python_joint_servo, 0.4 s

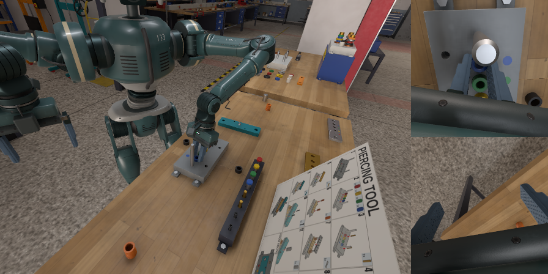R joints -19 108 25 124 107 -85 40, 340 -344 206, -1 -1 -100, -1 100 -1, 110. L joints 98 30 -118 112 -94 54 7, 399 62 45, 5 -19 -98, -97 -26 0, 23. Torso joints 430. Base. Camera 853 -228 549, -65 46 -61, 54 84 6
right.servo_j([-0.331, 1.884, 0.431, 2.169, 1.862, -1.482, 0.694])
right.gripper.move(0.110)
left.servo_j([1.712, 0.521, -2.058, 1.959, -1.641, 0.940, 0.122])
left.gripper.move(0.023)
torso.move(0.430)
base.move(0.000, 0.000, 0.000)

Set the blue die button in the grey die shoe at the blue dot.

left.servo_j([1.713, 0.521, -2.058, 1.959, -1.642, 0.941, 0.123])
left.gripper.move(0.038)
